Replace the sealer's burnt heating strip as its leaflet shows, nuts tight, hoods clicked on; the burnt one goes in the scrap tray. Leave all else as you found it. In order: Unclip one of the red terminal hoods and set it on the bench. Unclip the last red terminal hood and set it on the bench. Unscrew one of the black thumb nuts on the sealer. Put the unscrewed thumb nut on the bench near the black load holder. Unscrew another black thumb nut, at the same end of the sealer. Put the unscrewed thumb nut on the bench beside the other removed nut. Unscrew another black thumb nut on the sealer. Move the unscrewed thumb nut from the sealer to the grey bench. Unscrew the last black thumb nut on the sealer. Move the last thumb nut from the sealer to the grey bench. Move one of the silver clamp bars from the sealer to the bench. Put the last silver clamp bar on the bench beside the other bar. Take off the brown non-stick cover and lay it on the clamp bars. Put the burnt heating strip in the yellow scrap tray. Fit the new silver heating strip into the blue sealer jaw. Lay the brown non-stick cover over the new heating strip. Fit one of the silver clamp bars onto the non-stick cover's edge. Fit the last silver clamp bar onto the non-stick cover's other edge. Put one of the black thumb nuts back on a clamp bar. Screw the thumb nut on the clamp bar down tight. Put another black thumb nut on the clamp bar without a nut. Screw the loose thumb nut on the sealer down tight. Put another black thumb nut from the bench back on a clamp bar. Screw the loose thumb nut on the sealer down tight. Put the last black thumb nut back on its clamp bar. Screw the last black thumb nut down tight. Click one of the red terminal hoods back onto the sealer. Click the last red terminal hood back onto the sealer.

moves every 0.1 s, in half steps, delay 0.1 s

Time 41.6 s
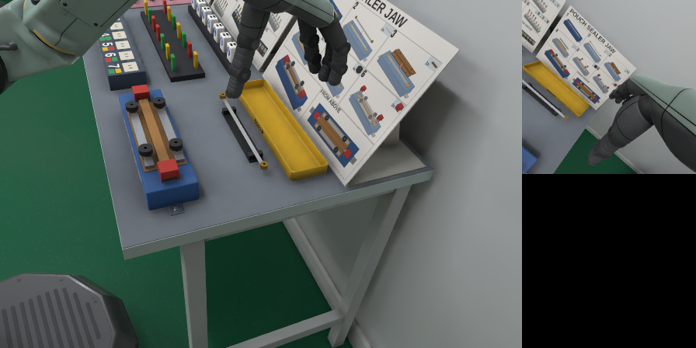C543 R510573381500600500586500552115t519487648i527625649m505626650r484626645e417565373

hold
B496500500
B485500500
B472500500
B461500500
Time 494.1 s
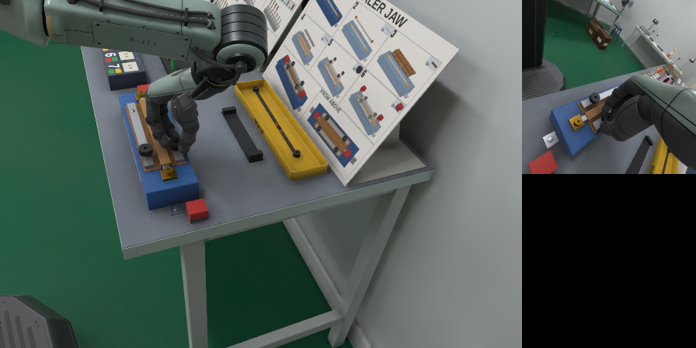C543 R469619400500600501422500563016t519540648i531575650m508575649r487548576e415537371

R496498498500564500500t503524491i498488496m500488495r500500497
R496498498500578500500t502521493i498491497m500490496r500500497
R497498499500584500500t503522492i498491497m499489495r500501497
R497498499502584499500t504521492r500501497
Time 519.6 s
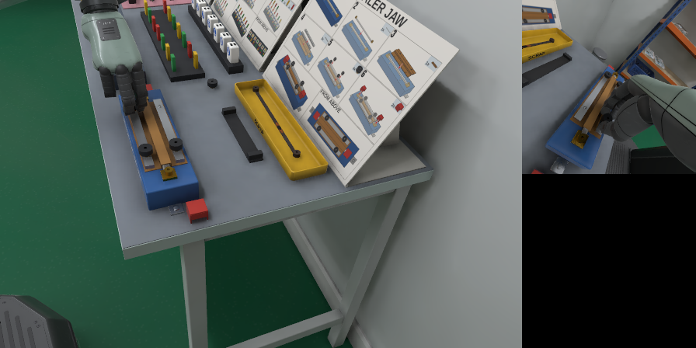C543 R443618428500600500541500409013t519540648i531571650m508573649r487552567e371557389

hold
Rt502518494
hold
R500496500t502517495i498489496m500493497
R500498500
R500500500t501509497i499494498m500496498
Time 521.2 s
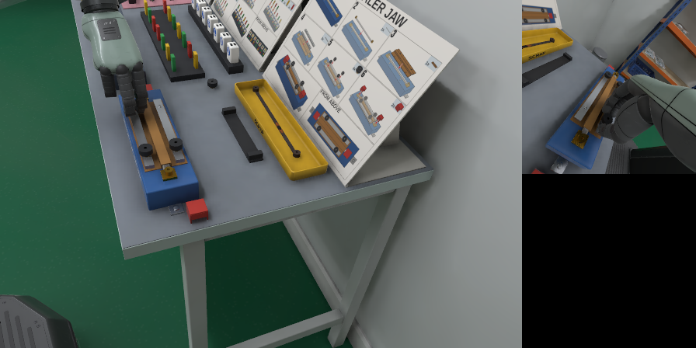C543 R443618428500600500541500409025t519534648i530577650m507580650r487552567e371557389

R497500499500450500500t500499500m501499500r500499508
R497500499500424500500r500499507
R496500498500416500500r500499506
R498500497502418499500
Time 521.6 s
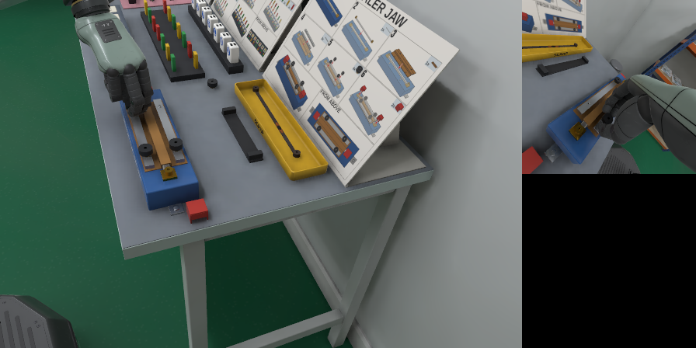C543 R443619428499600500569500428025t520534648i530578650m508579650r487550576e364560381

R499500498502422499500
R499500498502426499500r500500501
R499500498502430499500
R499500498502436499500
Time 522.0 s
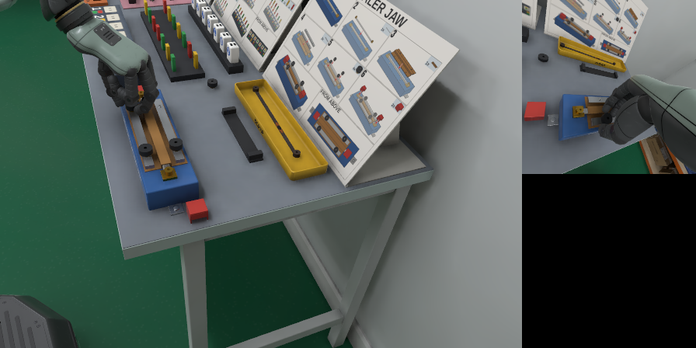C543 R442619428499600499598501480026t520534648i530578650m508579650r487549579e353564367

R500500500502440499500
R502500499502444499500
R502500499502448499500
R501500497502450499500
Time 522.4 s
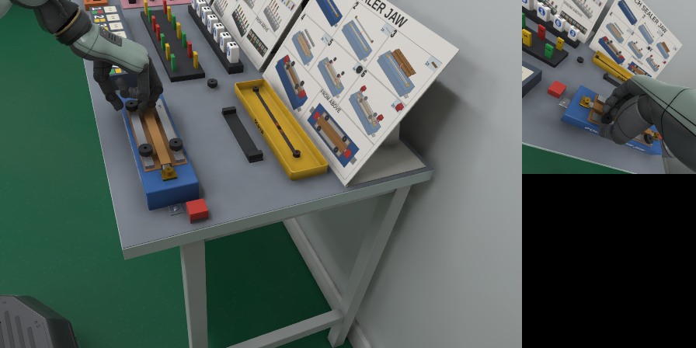C543 R442619428500600499596501527026t520534648i530578650m508579650r487549580e348564361

R501498497503452501500
R500500500503452501500
R502500499502452499500
R502500499500450500500
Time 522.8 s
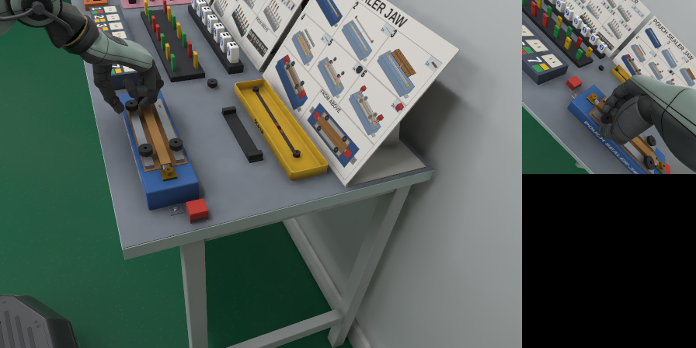C543 R442619428500600500579500561026t520534648i530578650m508579650r487549580e348564361

R502500499498446501500
R502500499500442500500
R502500499501440502500
R502500499499436503500
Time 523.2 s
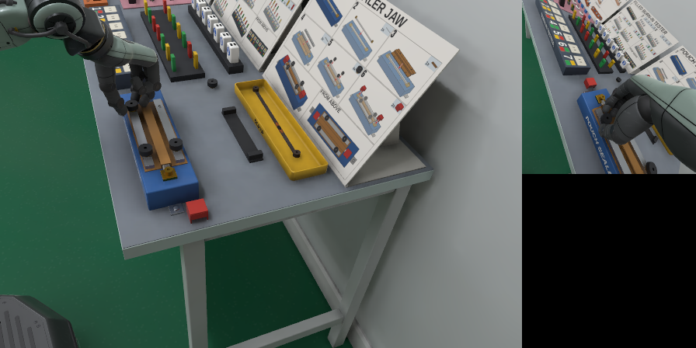C543 R443618427501600500547500588026t520534648i530578650m508579650r487549580e354564363

R502500499498430501500
R502500499498424501500
R502500499499418503500
R503500501499414503500
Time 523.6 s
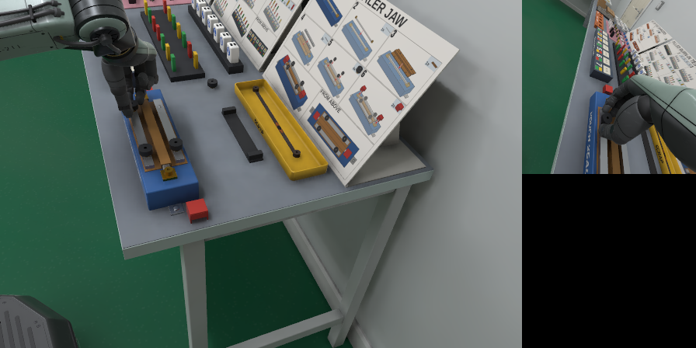C543 R443619427501600500495500600026t520534648i530578650m508579650r487549580e368561368

R503500501498414501500
R501500502498412501500t500502500i500497500m500498500
R501500502497412502500t500504500i500495500m500495500
R500498500497426502500
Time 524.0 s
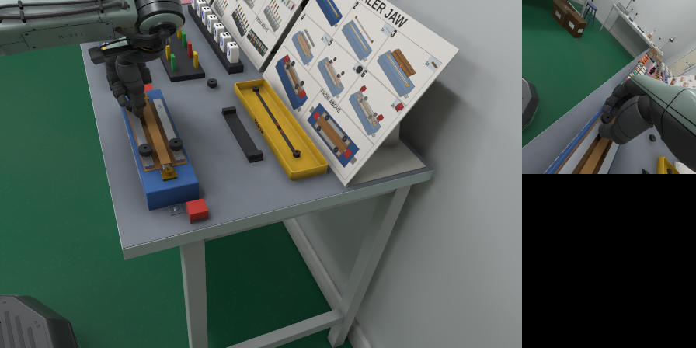C543 R443619427501600501434500575025t520534648i530578650m508579650r487549580e387554376

R500498500497460502500t500503500i500499499m500496500
Rt500501500i500496499m500499500
Rt501510498i499492498m500496498r500500498
Rt502519493i498487496m499491495r500500496
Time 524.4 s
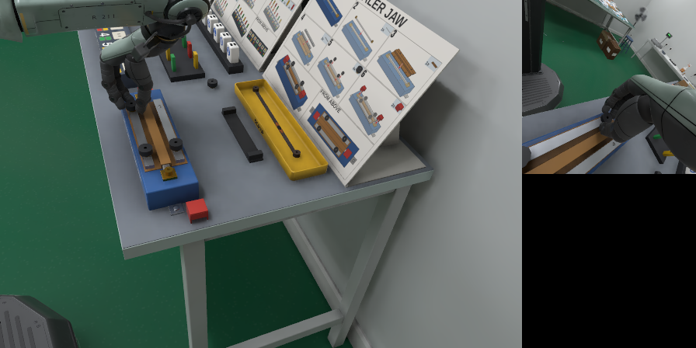C543 R443619428500600500412500548019t520537648i531576650m508574650r487549580e396549382

R499500498500514500500t502523492i498486495m499489495
R499500498500550500500i498486495r500500496
R499500498500578500500t502517494i498488496m500491497r500500497
R498500497500588500500r500500497
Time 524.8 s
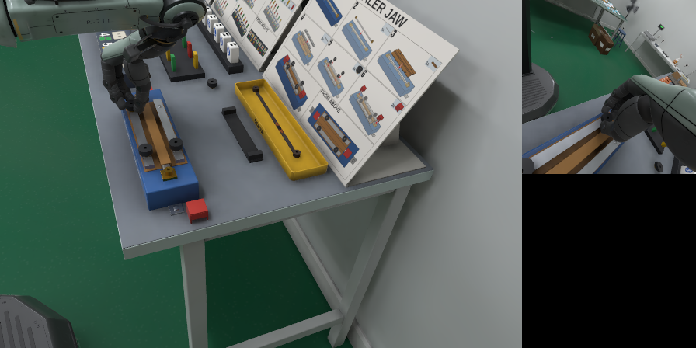C543 R443619428500600500422500563014t520540648i531574650m508573649r487549575e392551379

R498500497499588498500t502519493i498487496r500501497
R497500499501588497500t503521493i498486496m499489496r500501497
R497500499502586499500t503520494m499490496r500501497
R497500499502580499500t502519494i498487496m500491496r500501497
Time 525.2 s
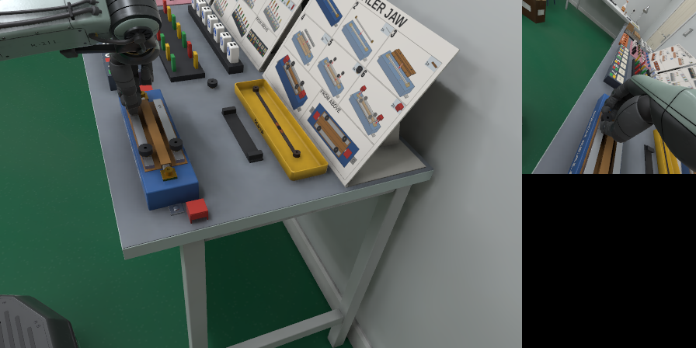C543 R443619427500600499479500598014t519540648i531574650m508572649r487550571e374560370

R497500499499576498500t502516495i498489497m500493497r500501497
R497500499499572498500t502512496i498491497m500495498r500501498
R497500499501566497500t501509498i498493498m500496499r500501499
R497500499501560497500t501507498i498494498m500497499
